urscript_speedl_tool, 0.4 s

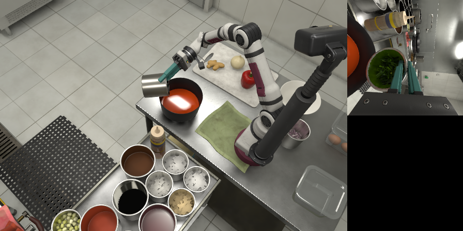R -22 935 709, -70 33 -64, -36 -93 -8, 11. Camera 1156, 2 86 50, 100 -3 0

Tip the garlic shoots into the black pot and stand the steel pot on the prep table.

speedl(in_tool([0.038, -0.019, -0.038, -0.42, -0.03, -0.40]), a=5)
rq_move(255)
